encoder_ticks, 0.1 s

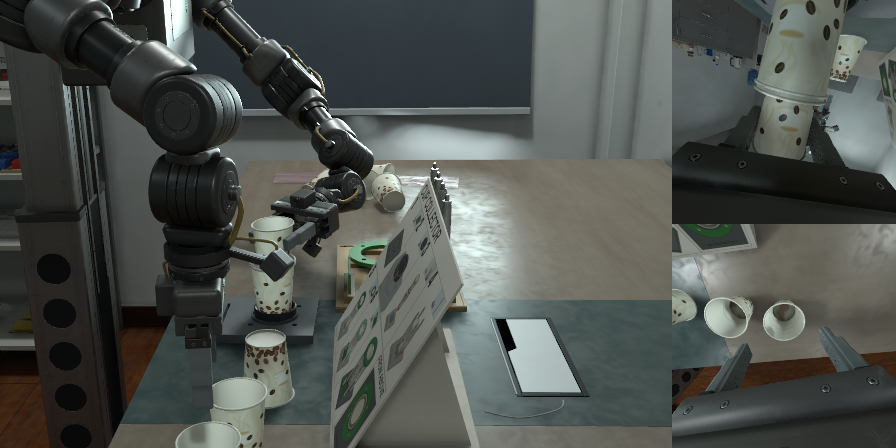R joints 74 95 -105 78 -61 7 -109, 238 -748 176, -1 0 -100, 6 -100 0, 90. L joints 46 -14 -90 48 -41 42 19, 295 -271 156, -57 -81 -11, 82 -57 1, 59. Torso joints 843. Base. Camera 352 -1556 625, 4 94 -33, 100 -4 -1
2887,3132,858,2935,1357,2131,807,90,2572,1893,1030,2597,1582,2531,2261,59,843,0,0,2048

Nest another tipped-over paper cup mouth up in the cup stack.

2887,3132,858,2935,1357,2132,807,90,2568,1872,1001,2537,1594,2569,2245,59,844,0,0,2048
